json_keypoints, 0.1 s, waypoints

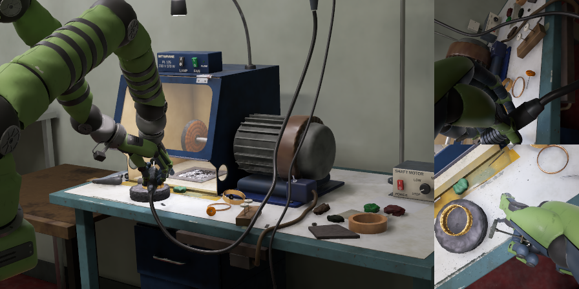R 752 95 97, -6 77 -63, 54 -51 -67, 0, tips 61 117 89, 22 45 83, 5 44 87. L 720 12 103, 48 21 -85, -58 81 -13, 22, tips 15 -25 147, 23 -62 144, 7 -62 144. Camera -623 -1242 565, 78 60 -20, 60 -80 -4
{"right": {"points": [758.9, 2.3, 172.7, 746.4, 100.2, 103.6, 757.1, 90.0, 90.1], "thumb": [60.7, 117.1, 88.7], "index": [21.6, 44.6, 83.2], "middle": [5.2, 44.1, 87.1]}, "left": {"points": [662.2, -13.3, 204.8, 708.1, 28.5, 100.0, 732.2, -5.2, 105.5], "thumb": [14.7, -25.2, 147.2], "index": [22.7, -61.6, 144.3], "middle": [6.6, -62.4, 144.2]}}

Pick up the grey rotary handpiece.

{"right": {"points": [757.0, 0.1, 165.8, 746.6, 99.8, 99.1, 757.6, 89.9, 85.6], "thumb": [60.7, 117.0, 88.7], "index": [21.6, 43.0, 76.0], "middle": [5.2, 42.4, 79.5]}, "left": {"points": [664.4, -11.2, 208.6, 712.6, 23.2, 103.3, 728.3, 1.2, 106.9], "thumb": [19.8, -59.0, 143.1], "index": [20.2, -39.8, 134.6], "middle": [5.5, -48.6, 138.7]}}
